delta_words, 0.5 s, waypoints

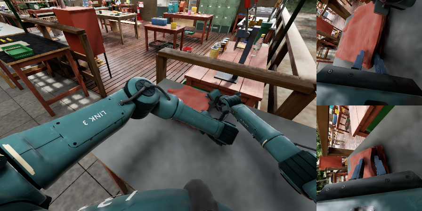R 298 473 585, -5 54 84, 59 69 -41, 30. L 189 466 419, -13 58 81, 59 70 -40, 30. Base. Head 15 42. Camera 1309, 0 67 74, 100 0 0

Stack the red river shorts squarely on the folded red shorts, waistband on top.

R right 18 up 2 near 14 tipright 1 L right 21 up 2 near 16 tipright 1
